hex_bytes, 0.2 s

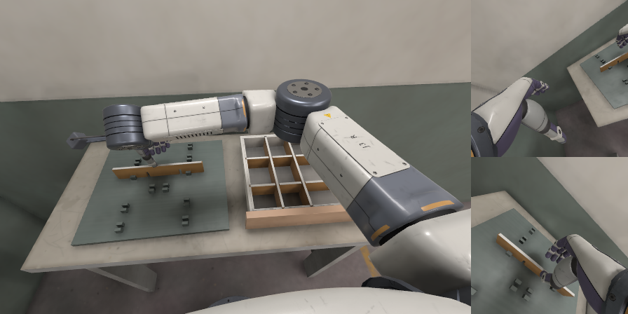R -235 432 367, 0 100 0, -24 0 97, 31, tips 15 24 124, 21 69 125, 4 70 125, -13 71 122, -28 72 110. L -556 202 139, 0 100 0, 19 0 -98, 96, tips 15 12 123, 21 -106 124, 4 -106 125, -13 -107 122, -28 -104 102. Base. Head -11 50. Camera 1352, 0 76 65, 100 0 0

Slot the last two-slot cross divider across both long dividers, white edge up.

803800851800800800B998008328008007CE8007FF7D68018047BF8058017BE800800800800800800800000800800800800800800800800800800800800800800800800800800800800
